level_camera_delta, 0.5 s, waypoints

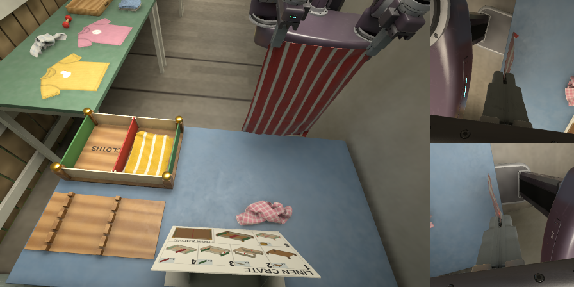R 203 315 584, 0 98 18, 5 -18 98, 2. L 501 316 572, 1 99 17, -5 17 -98, 2. Base. Camera 1644, 5 83 55, 100 -6 0

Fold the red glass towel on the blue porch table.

R498533451492500500498 L498532451490500500503 B500500500
